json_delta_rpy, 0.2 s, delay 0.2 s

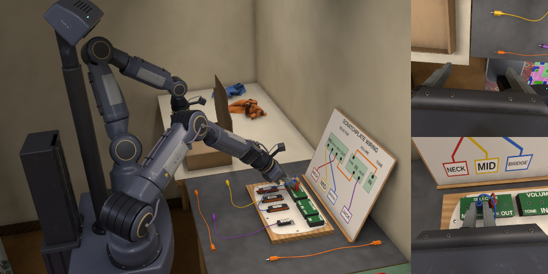R 643 153 62, 71 0 -70, 0 -100 0, 12. L 288 360 198, 8 0 -100, 0 -100 0, 110. Base. Camera 160 -1200 975, 11 89 -44, 98 -17 -8

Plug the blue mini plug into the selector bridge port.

{"right": {"position": {"x": 0.1, "y": -0.1, "z": 1.9}, "rotation": {"roll": 0.0, "pitch": -0.1, "yaw": 0.0}, "grip": 0.00}, "left": {"position": {"x": 0.4, "y": 0.2, "z": -0.2}}}
